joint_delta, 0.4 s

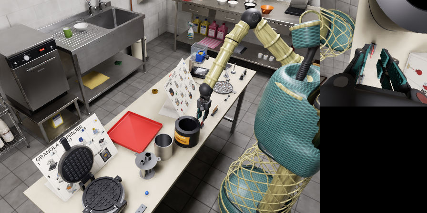R joints 135 -16 53 113 -48 -37 -13, 455 259 927, -1 0 -100, 97 23 -1, 28. Torso joints 648. Base. Camera -279 1267 2077, 57 -49 -66, -66 -75 -1

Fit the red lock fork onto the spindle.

R495501502498490501507500
